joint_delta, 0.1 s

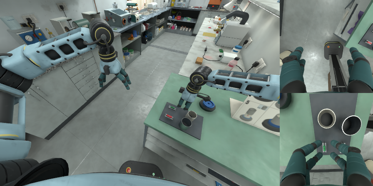R joints 108 47 -119 104 -82 72 76, 473 -211 104, 0 0 -100, -91 41 0, 21, tips 19 -19 131, 19 18 131, -19 18 131, -19 -18 131. L joints 100 46 -83 105 -79 102 -30, 451 169 257, 0 0 -100, 0 -100 0, 112, tips 19 66 131, 19 -66 131, -19 -66 131, -19 66 131. Torso joints 730. Base. Camera 131 9 577, 65 8 -76, 12 -99 0

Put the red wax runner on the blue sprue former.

R481438509543481479598499t500501500i500501500m500500500r500500500 B500500500
